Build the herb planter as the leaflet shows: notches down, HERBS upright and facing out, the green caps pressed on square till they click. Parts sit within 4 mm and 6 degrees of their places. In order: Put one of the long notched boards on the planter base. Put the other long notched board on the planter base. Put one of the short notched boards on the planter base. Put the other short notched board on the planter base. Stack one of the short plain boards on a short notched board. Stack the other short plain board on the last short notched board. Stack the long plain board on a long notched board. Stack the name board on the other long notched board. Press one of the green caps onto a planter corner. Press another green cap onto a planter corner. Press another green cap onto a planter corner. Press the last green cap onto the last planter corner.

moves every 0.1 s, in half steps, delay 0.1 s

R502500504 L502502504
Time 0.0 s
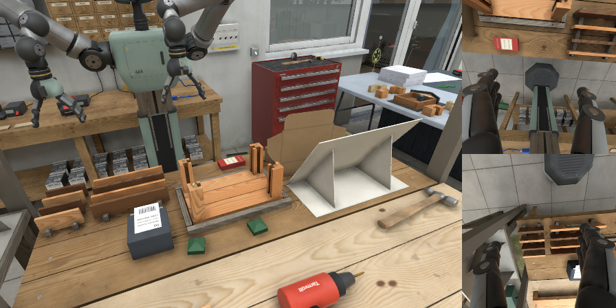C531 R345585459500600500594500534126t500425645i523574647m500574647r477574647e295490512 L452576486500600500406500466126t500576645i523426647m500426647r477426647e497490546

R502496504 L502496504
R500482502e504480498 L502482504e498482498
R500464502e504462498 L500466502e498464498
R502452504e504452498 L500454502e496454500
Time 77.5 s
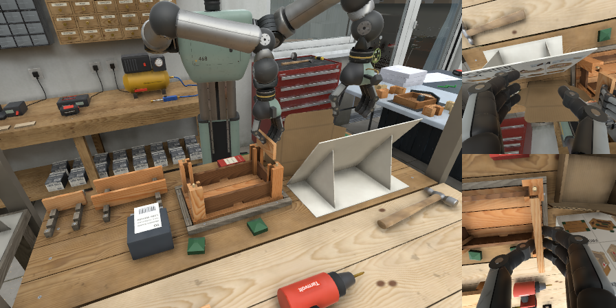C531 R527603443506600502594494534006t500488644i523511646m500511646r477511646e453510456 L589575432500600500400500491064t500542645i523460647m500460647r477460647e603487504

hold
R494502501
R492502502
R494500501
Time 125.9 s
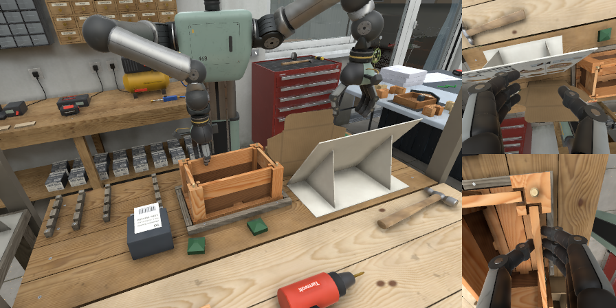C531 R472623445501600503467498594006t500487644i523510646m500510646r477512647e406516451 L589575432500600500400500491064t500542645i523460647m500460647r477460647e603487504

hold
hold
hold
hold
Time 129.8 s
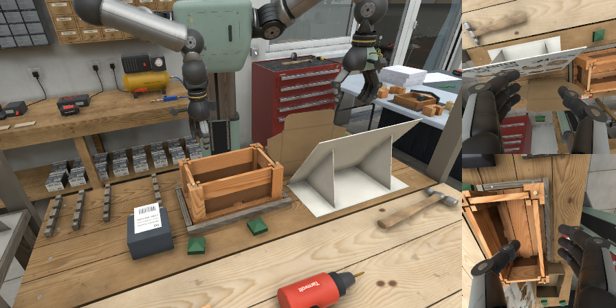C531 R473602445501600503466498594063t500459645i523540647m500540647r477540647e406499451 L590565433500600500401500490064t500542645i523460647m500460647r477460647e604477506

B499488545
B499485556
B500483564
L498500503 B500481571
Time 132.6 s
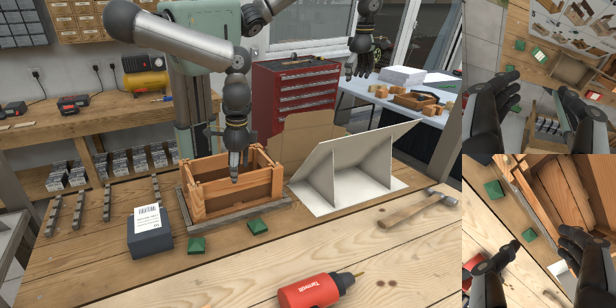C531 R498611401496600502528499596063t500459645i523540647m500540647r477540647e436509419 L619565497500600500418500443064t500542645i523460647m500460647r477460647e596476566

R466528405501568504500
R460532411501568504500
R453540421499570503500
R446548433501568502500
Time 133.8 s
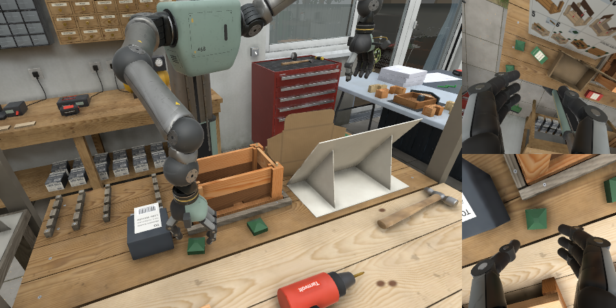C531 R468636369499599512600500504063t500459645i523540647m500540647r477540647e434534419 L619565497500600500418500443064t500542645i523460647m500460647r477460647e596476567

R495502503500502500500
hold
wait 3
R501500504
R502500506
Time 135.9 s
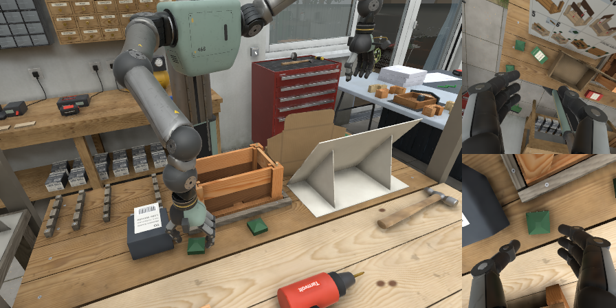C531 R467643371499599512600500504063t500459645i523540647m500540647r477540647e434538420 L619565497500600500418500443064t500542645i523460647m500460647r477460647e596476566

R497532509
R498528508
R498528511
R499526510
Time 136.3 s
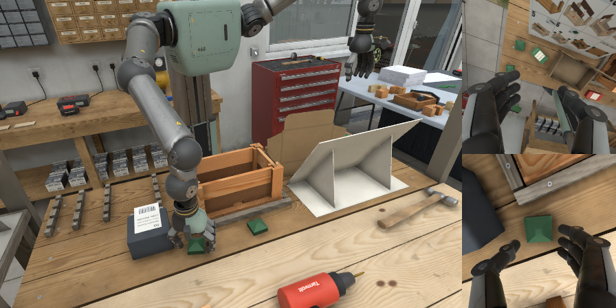C531 R467650373500599512600500504063t500459645i523540647m500540647r477540647e435542421 L619565497500600500418500443064t500542645i523460647m500460647r477460647e596476566

R498524508t500502500i500498500m500498500r500498500e517512503
R497516507t500501500i500499500m500499500r500499500e516508502
R499508506t500507500i500497500m500497500r500497500e513506501
R498504504500500500500t500501500i500499500m500499500r500499500e511504502
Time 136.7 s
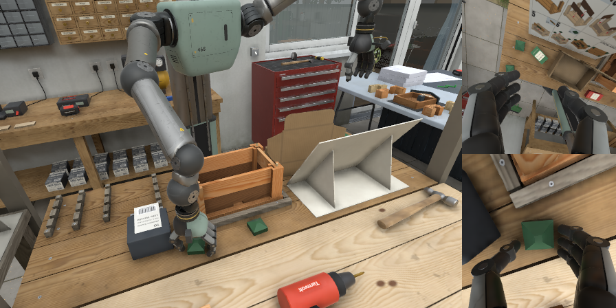C531 R467653374500599512600500504061t500460645i523539647m500539647r477539647e436544422 L619565497500600500418500443064t500542645i523460647m500460647r477460647e596476566

Rt500503500i500498500m500498500r500498500
Rt500509498i500495499m500494499r500494499
Rt500514498i500492499m500492499r500492499
Rt500501500i500499500m500499500r500499500
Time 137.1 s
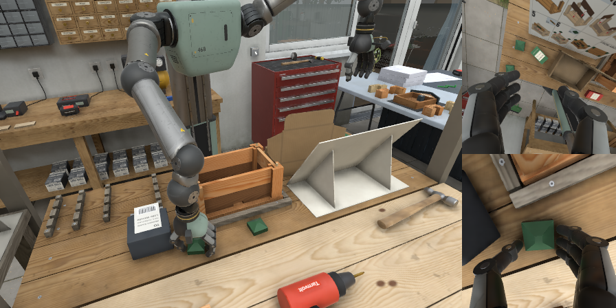C531 R467654374499599512600500504048t500468644i523534646m500534646r477534646e436544422 L619565497500600500418500443064t500542645i523460647m500460647r477460647e596477566

Rt500499501i500498501m500500501r500498501
Ri500501501r500496501
Rr500495500
Rr500494500
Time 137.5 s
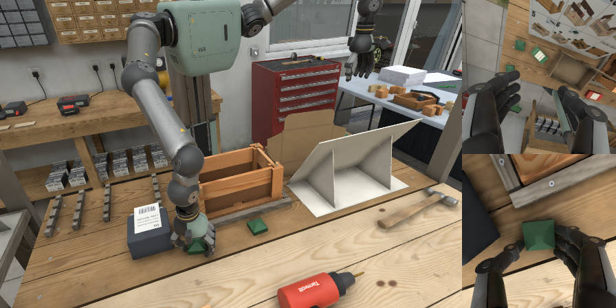C531 R467654374500599512600500504050t500467645i523534647m500534647r477531647e436544422 L619565497500600500418500443064t500542645i523460647m500460647r477460647e596477566

Rt500506499i500496499m500496499r500498499
Rt500516496i500490498m500491498r500493498
Rt500526492i500485497m500486497r500489497
Rt500525491i500485497m500485497r500489497
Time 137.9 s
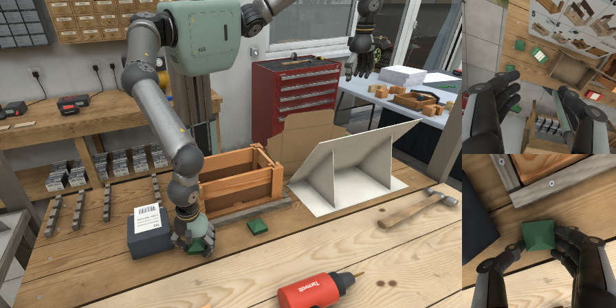C531 R467654374499599512600500504045t500471644i523532646m500533647r477524645e436544422 L619565497500600500418500443064t500542645i523460647m500460647r477460647e596477566

Rt500523492i500484497m500483497r500492498
Rt500520494i500484497r500497500
Rt500517495i500485497m500484497r500500501
Rt500515496i500486497r500502501
R498498504t500513497i500487498m500486498r500503501
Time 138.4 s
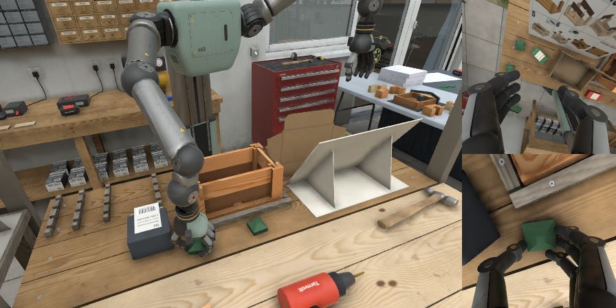C531 R467654374500599512600500504044t500472644i523533647m500534647r477517644e436544422 L619565497500600500418500443064t500542645i523460647m500460647r477460647e596477566

R498488501t500513497i500488498
R498476497t500513497i500489498m500487498r500503501
R498458494t500513497m500488498
R503440493500496500500t500512497i500490498m500489498
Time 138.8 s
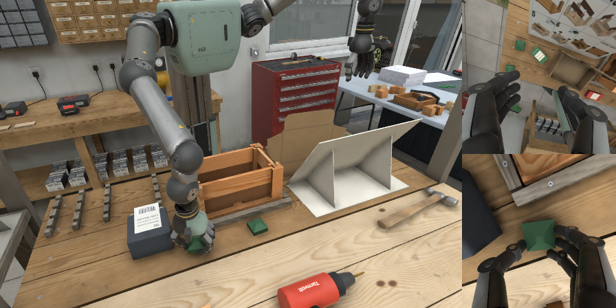C531 R467648372500599512600500504045t500471645i523532647m500533647r477520645e435540421 L619565497500600500418500443064t500542645i523460647m500460647r477460647e596477566

R516422502500488500500
R528412513500480500500
R529400529500474500500
R523390542502474499500e473416492
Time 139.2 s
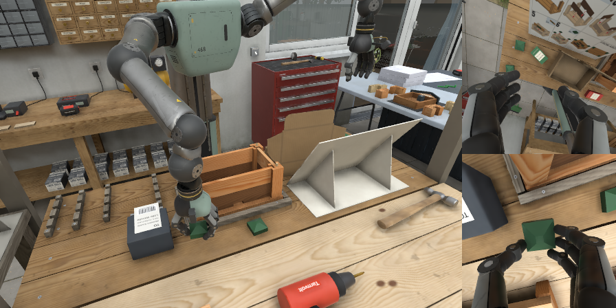C531 R473629374498599511598500518045t500471645i523532647m500533647r477521645e430528418 L619565497500600500418500443064t500542645i523460647m500460647r477460647e596477566

R504394557501478502500e459410496
R488404568501484502500e449416503
R477430570503488501500e442436507
R475454564502492499500e453450509
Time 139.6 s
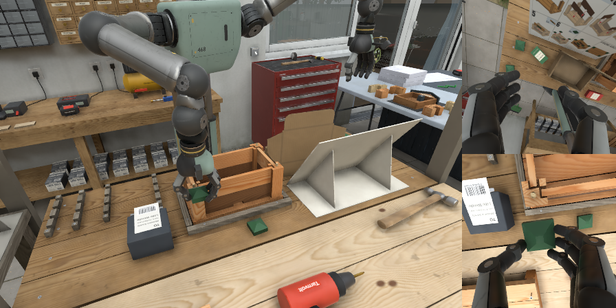C531 R472609387497599511595500531045t500471645i523532647m500533647r477521645e417510419 L619565497500600500418500443064t500542645i523460647m500460647r477460647e596476566

R479476552503494501500e467470508
R485488536e482486505
R491498523
R496500512
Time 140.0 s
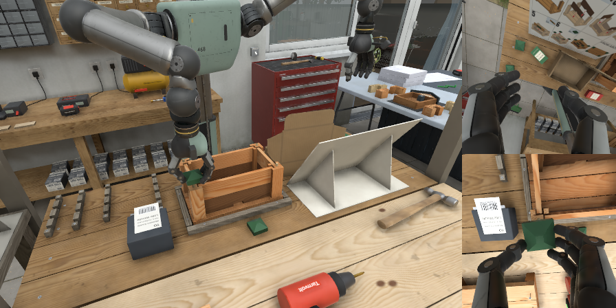C531 R468605396496599511594500533045t500471645i523532647m500533647r477521645e410506420 L619565497500600500418500443064t500542645i523460647m500460647r477460647e596477566

R499500506
hold
hold
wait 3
R498502501
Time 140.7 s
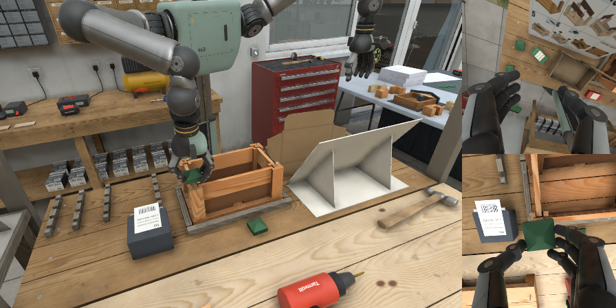C531 R468605396496599512594500533045t500471645i523532647m500533647r477521645e410506420 L619565497500600500418500443064t500542645i523460647m500460647r477460647e596477566

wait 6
R496508508500502500500
R493516514498504501500
R491528516498506501500
R493534514500506500500
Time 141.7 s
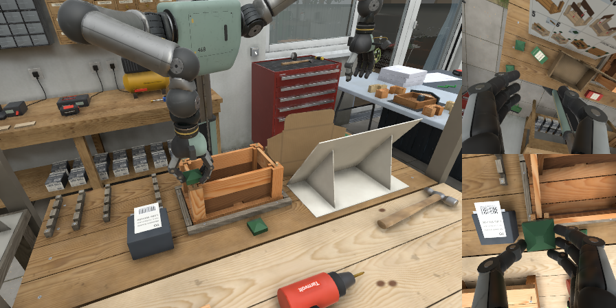C531 R468608398496599511595500531045t500471645i523532647m500533647r477521645e409508420 L619565497500600500418500443064t500542645i523460647m500460647r477460647e596477566

R494532509
R498526504500502500500
R499522503
R499520503
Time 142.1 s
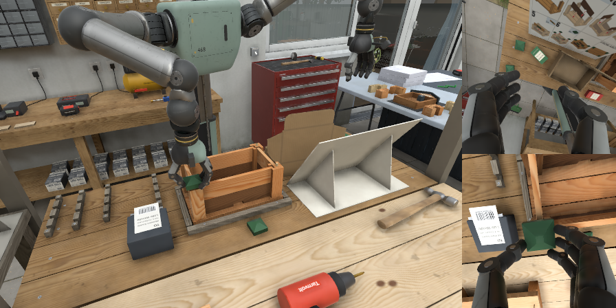C531 R467614399496599512596500529045t500471645i523532647m500533647r477521645e409511420 L619565497500600500418500443064t500542645i523460647m500460647r477460647e596477566

R497516502
R498510501
R497510502
hold
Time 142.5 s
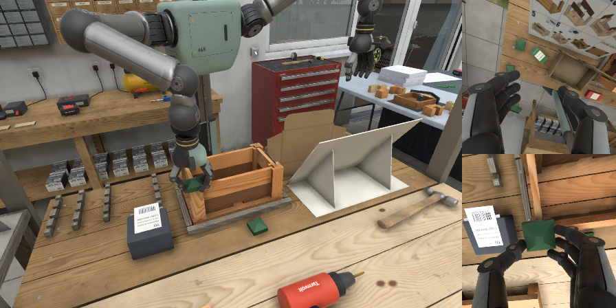C531 R467616399496599512596500529045t500471645i523532646m500533647r477521645e410512419 L619565497500600500418500443064t500542645i523460647m500460647r477460647e596477566

hold
R497514502
R497516502
hold
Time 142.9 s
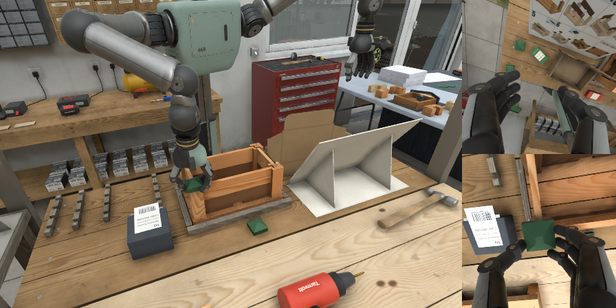C531 R467616399496599512596500529045t500471644i523532646m500533647r477521645e410512419 L619565497500600500418500443064t500542645i523460647m500460647r477460647e596477566

hold
hold
R496504501
R496496501
hold
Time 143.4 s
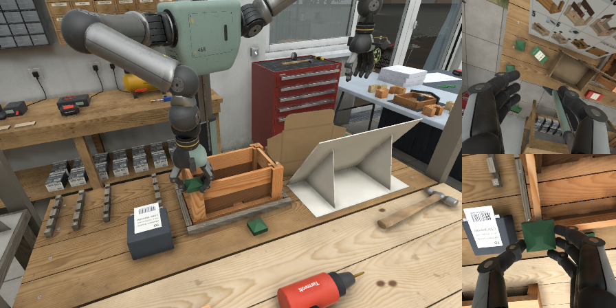C531 R467616399496599512596500529045t500471644i523532646m500533647r477521645e409512419 L619565497500600500418500443064t500542645i523460647m500460647r477460647e596477566

hold
R497496502
hold
Rt500509498i500493499m500491498
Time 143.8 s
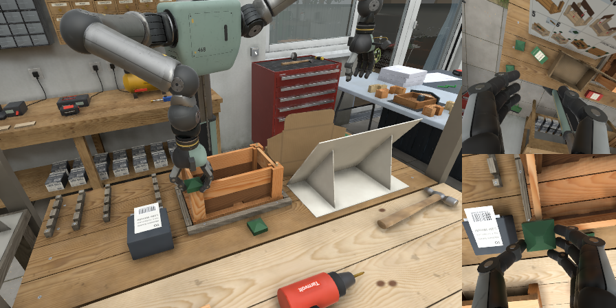C531 R467616399496599512596500529045t500471645i523532647m500534647r477521645e409512419 L619565497500600500418500443064t500542645i523460647m500460647r477460647e596477566

R498498501t500503500i500497500m500497500
R498500501t500499500i500501500m500501500
Rr500501500
Rt500499500i500501500m500501500r500502500
hold
R498500501t500499500i500501500m500501500r500502500
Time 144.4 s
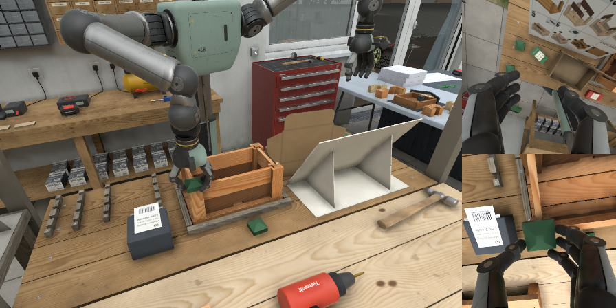C531 R467616399496599512596500529049t500469645i523535647m500536647r477522645e409512419 L619565497500600500418500443064t500542645i523460647m500460647r477460647e596477566

R498488501t500495500i500505500m500504500r500506501
R501472502t500491500i500508499m500508499r500514501
R518456498500498500500t500490500i500508500r500516501
R539450493i500504500m500504500e539470498
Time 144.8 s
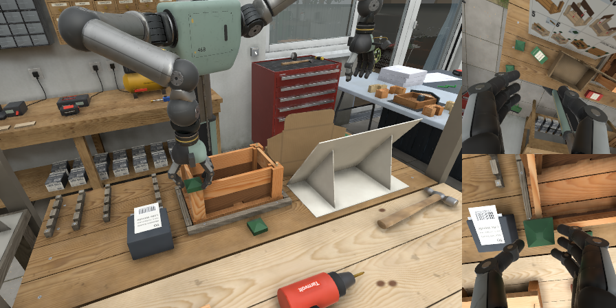C531 R468610398496599511596500529061t500463645i523541647m500542647r477533647e410510420 L618565497500600500418500443064t500542645i523460647m500460647r477460647e596477566

R570468487500496500500i500501500m500501500e578480494
R598498481499496498500i500498500m500498500r500503500e604498494
R610538482497496499500m500497500
R609564483497494499500
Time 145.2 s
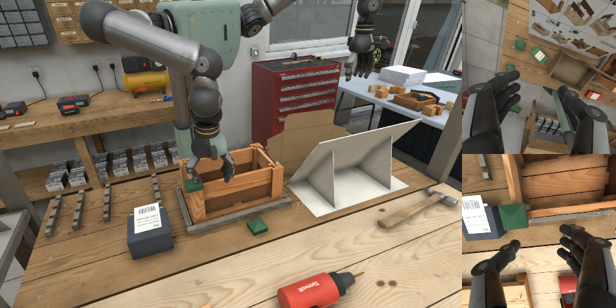C531 R487609394496599511595500532065t500459645i523541647m500542647r477539647e429509419 L619565497500600500418500443064t500542645i523460647m500460647r477460647e596477566

R601580486
R593586484499496498500
R579584489497496499500
R564574491497496499500
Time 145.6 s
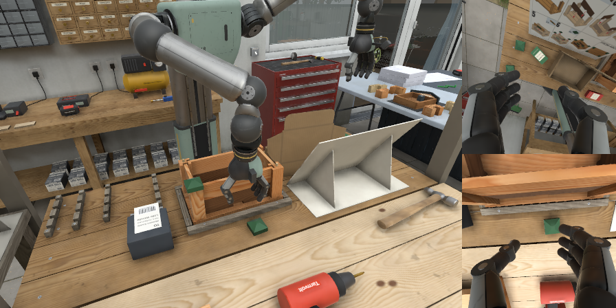C531 R508627391495599511594501535064t500459645i523541647m500541647r477539647e457523424 L619565497500600500418500443064t500542645i523460647m500460647r477460647e596477567

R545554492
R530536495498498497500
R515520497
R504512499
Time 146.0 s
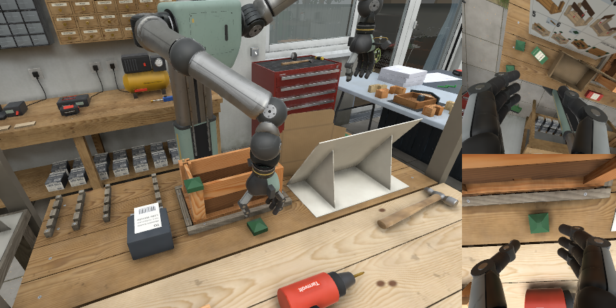C531 R516635390496599510593500537064t500459645i523541647m500541647r477540647e470532432 L619565497500600500418500443064t500542645i523460647m500460647r477460647e596477567

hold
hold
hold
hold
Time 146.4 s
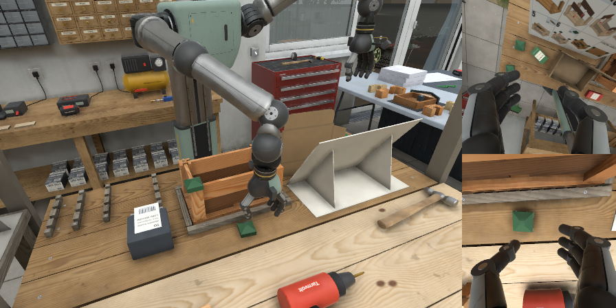C531 R517636389496599510593500537064t500459645i523541647m500541647r477540647e471533433 L619565497500600500418500443064t500542645i523460647m500460647r477460647e596477567

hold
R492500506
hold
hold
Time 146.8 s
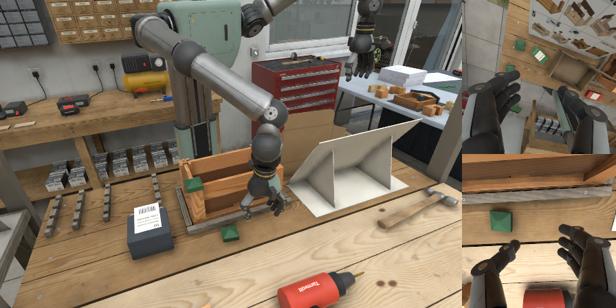C531 R516636390496599510593500537064t500459645i523541647m500541647r477540647e470533432 L619565497500600500418500443064t500542645i523460647m500460647r477460647e596477567

hold
hold
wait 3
R483502499500502500500
R468502495500506500500
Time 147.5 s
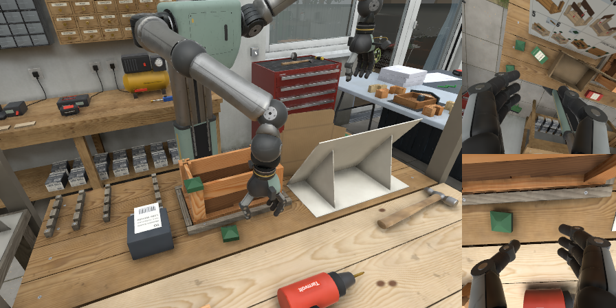C531 R516636389496599510593500536064t500459645i523541647m500541647r477540647e469533431 L619565497500600500418500443064t500542645i523460647m500460647r477460647e596477566

R445500489500514500500
R426500482500518500500
R420500481500518500500
R424502483500518500500e437486474
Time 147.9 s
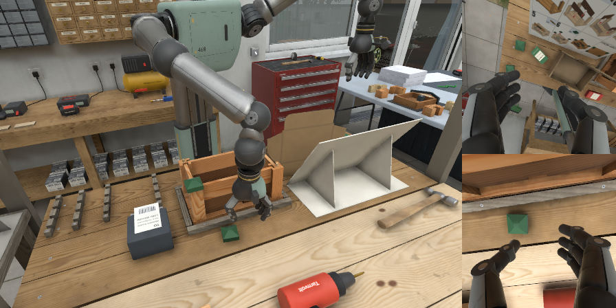C531 R502636385497599510597500525064t500459645i523541647m500541647r477540647e454530424 L619565497500600500418500443064t500542645i523460647m500460647r477460647e596477566

R445502489500514500500
R462500494500508500500
R479500497500504500500
hold
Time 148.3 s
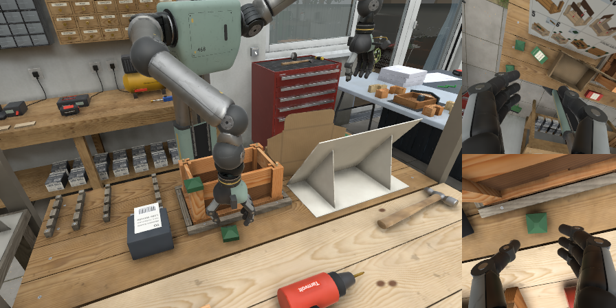C531 R493636383498599510598500518064t500459645i523541647m500541647r477540647e446528421 L619565497500600500418500443064t500542645i523460647m500460647r477460647e596477566

R494502502
hold
R497500502
hold
